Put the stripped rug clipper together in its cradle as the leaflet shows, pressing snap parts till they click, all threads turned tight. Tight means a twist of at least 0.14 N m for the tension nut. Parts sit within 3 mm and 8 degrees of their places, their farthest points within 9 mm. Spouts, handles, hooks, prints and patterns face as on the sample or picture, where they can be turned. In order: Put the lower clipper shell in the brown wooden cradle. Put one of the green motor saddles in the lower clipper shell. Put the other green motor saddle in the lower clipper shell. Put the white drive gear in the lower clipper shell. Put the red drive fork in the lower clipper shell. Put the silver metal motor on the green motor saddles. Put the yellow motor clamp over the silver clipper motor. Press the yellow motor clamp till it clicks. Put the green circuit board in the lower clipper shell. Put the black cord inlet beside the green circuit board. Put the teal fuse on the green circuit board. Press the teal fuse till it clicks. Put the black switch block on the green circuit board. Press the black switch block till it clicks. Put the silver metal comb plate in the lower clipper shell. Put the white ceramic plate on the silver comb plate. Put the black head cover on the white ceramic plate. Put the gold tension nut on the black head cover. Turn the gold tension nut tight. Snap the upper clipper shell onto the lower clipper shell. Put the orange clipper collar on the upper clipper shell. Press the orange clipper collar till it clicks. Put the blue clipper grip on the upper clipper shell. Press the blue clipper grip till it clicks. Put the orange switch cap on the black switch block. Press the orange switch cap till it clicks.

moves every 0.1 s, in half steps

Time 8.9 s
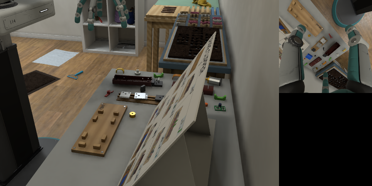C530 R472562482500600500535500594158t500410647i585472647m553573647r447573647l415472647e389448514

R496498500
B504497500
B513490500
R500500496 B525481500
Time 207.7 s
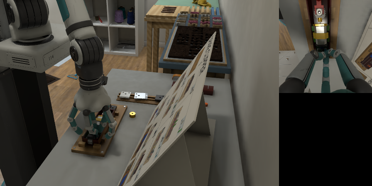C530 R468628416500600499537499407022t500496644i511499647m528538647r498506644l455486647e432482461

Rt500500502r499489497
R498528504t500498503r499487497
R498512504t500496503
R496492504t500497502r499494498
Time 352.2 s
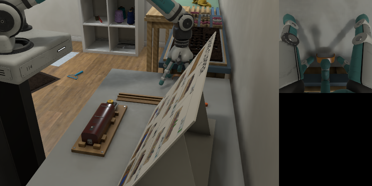C530 R546638524500600500461500592102t500388635i606466635m526536647r512483594l457486647e466517499

Ri501500499
Ri502499498
Ri501499499m498496500l504501500
Ri499500500
Rm497496500l504501500
Ri499501501m497496500l504501500
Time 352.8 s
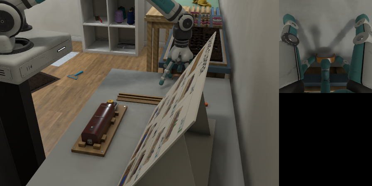C530 R546638524500600500461500592100t500388635i605466635m524533647r512483594l461487647e466517499

Ri497501502l504501500
hold
Ri498501501l502501500
Ri498501501
Ri498501501
Ri497501502m499498500l502501500
Rm498498500
Rm497497500l503501500
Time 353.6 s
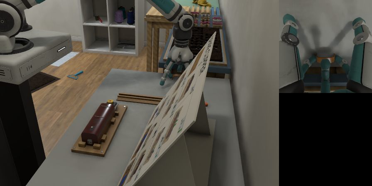C530 R546638524500600500461500592097t500388635i600468639m522530647r512483594l465488647e466517499

Rm497497499
R494488496
R487468491m497498499l503502499
R466456475m497499499
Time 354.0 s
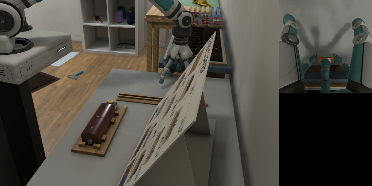C530 R544634523500600500461500592097t500388635i600468639m521529647r512483594l465488647e464514499

R435460453m498500499l502502499
R412466437
R403466431
R403468431
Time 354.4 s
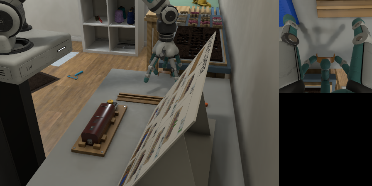C530 R526627510501600500461500592097t500388635i600468639m521531647r512483594l465489647e453498492

R403470429
R403470429
R405470425
R408474421
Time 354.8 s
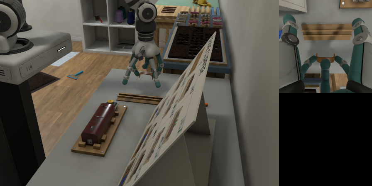C530 R506621494501600500461500592097t500388635i600468639m521531647r512483594l465489647e439484484

R412480415
R421486408
R427490402
R431494399
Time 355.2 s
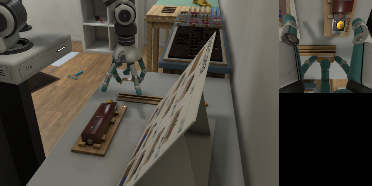C530 R489618474500600501461500592097t500388635i600468639m521531647r512483594l465489647e426477476

R434496395
R438498395
R439498399
R450504418
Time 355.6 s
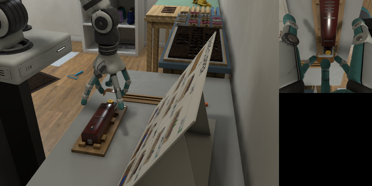C530 R476618452500600501461499592097t500388635i600468639m521531647r512483594l465489647e417474469

R468510445
R484512471
R495506488
hold
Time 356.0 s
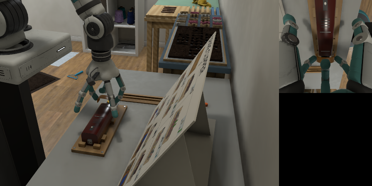C530 R473620447500600500461500592097t500388635i600468639m521531647r512483594l465489647e417474466

hold
R498498500
R498500500
R498504498500498500500
R498508498
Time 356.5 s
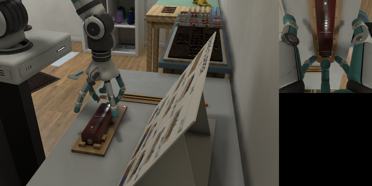C530 R473621447500600500461500592097t500388635i600468639m521531647r512483594l465489647e418474466

R498510498
R498512500
R498516500
R498518500
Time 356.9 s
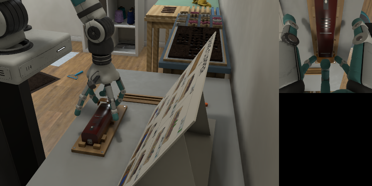C530 R473624447500600500460500592097t500388635i600468639m521531647r512483594l465489647e421475465

R498520498
R498516500
R498508500
R498502500
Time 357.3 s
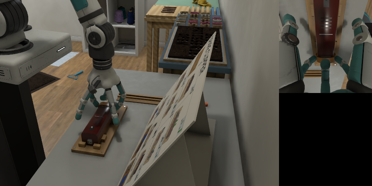C530 R473627447500600500460500592098t500388635i600468639m521531647r512483594l465489647e424477464

hold
hold
Rm503504500l496499500
hold
hold
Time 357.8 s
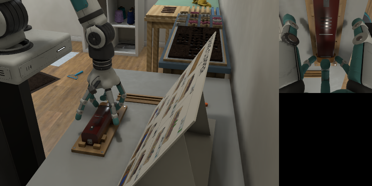C530 R473627447500600500460500592099t500388635i600468639m523533647r512483594l463488647e424477464

Rm503504500l496498500
Rm503504500l496498500
Rm503503500l496498500
Rl496499500
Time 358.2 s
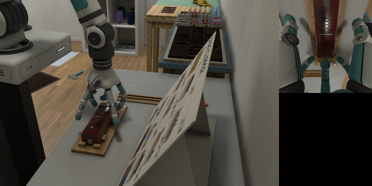C530 R473627447500600500460500592103t500388635i600468639m526537647r512483594l458486647e424477464

hold
hold
R498482498t500503502
R498464498
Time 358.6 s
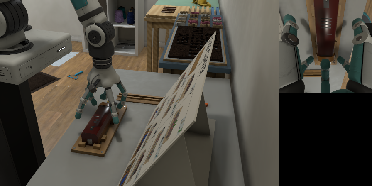C530 R473625447500600500460500592103t500390636i600468639m527538647r512483594l456486647e423476465

R498460500
R496466500
R498480500
hold
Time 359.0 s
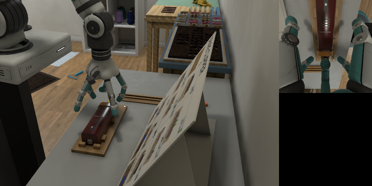C530 R473619447500600500460500592102t500391637i600468639m527538647r512483594l456486647e417474467

hold
hold
Rt500516508i493502504m494491500r499501510l511503500
Rt500528512i486504507m495493503r497505515l509503503
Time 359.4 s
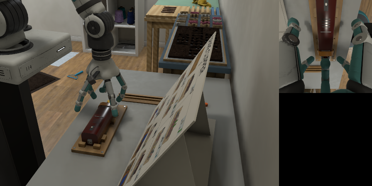C530 R473619447500600500460500592093t500400642i596469641m525534647r512483598l460487647e417474467

Rt500540514i480506509m495493503r496507517l509503502
Rt500539509i479507508m495493502r495508517l509503502
Rt500534504i479507506m495493501r494508515l509503501
Rt500532500i479507504m495493501r495506512l509503501
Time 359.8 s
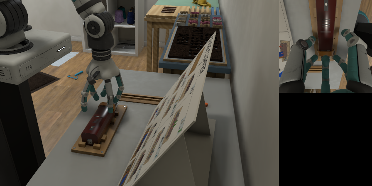C530 R473619447500600500460500592048t500447653i572477650m519527650r506492618l470490650e417474467

Rt500529499i480506503m495492501r496505510l509503501
Rt500526497i483506502m494492500r497503508l511503499
Rt500525495i485505502m493490498r498503507l513504498
Rt500520495i485505501m491489497r498503507l514505496
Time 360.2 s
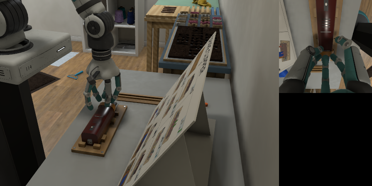C530 R473619447500600500460500592014t500481649i551484653m512517650r503496629l483494650e417474467

Ri485505500m492490496r498503506
Ri485505500r498503506
Rt500502499i502499498r500499503
Ri480506495r497503506l502500499
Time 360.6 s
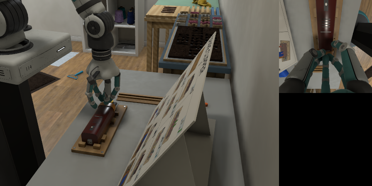C530 R473619447500600500460500592001t500488648i539487652m506509647r502498634l489497648e417474467

Ri486505498r496504506
Ri489504500r495505507
Ri489504499r496505507
Ri487504497r496505506
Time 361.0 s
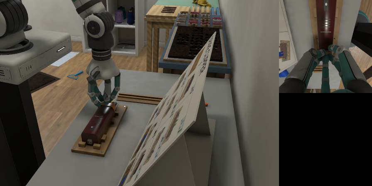C530 R473619447500600500460500592001t500488648i523493651m507511648r499501640l488497648e417474467

Ri486504496r496506506
Ri489503497r495507506
Ri494502498
hold
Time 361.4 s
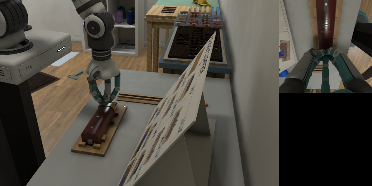C530 R473619447500600500460500592004t500489647i512496648m508511648r497504644l487496648e417474467

hold
R499508510
R503516518r498502502
R503520514
